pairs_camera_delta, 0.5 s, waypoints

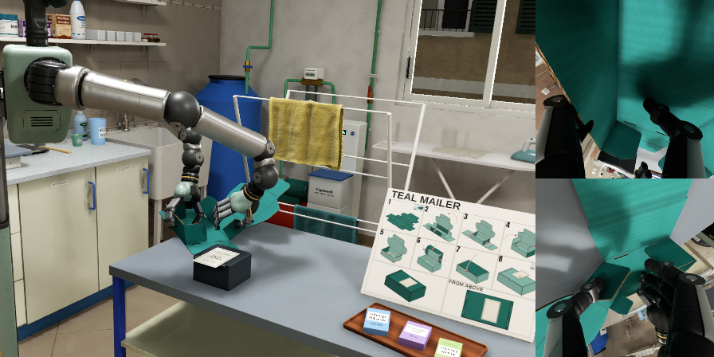R -126 143 1704, -52 64 57, -84 -26 -47, 57, tips 0 -38 145, 23 36 147, 0 36 147, -23 37 146. L -285 157 1790, -12 97 -19, 86 20 47, 54, tips 0 36 144, 23 -36 146, 0 -35 146, -23 -36 147. Base. Camera 639, 5 -97 -25

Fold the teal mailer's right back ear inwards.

R: position x=-31 y=+6 z=+64 rotation rx=+1.3 ry=+0.4 rz=-2.2 grip=-1 thumb thumb_x=+0 thumb_y=+0 thumb_z=+0 index index_x=+0 index_y=+0 index_z=+0 middle middle_x=+0 middle_y=+0 middle_z=+0 ring ring_x=+0 ring_y=+0 ring_z=+0 | L: position x=-7 y=+17 z=+7 rotation rx=-0.4 ry=-0.6 rz=+2.4 grip=+15 thumb thumb_x=+0 thumb_y=+15 thumb_z=+1 index index_x=+0 index_y=+0 index_z=+0 middle middle_x=+0 middle_y=+0 middle_z=+0 ring ring_x=+0 ring_y=+6 ring_z=+0 | base forward=+0 left=+0 turn_left=+0.0
